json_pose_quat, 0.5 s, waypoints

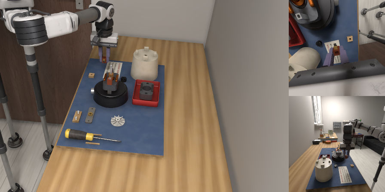R 563 127 117, 0 0 -100, -94 -33 0, 19. Base. Camera 1122 -900 827, -26 75 -61, 92 38 8
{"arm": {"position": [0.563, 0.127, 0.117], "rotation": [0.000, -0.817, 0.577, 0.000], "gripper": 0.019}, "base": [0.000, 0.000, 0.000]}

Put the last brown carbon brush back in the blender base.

{"arm": {"position": [0.628, 0.062, 0.172], "rotation": [-0.003, -0.815, 0.580, 0.000], "gripper": 0.000}}
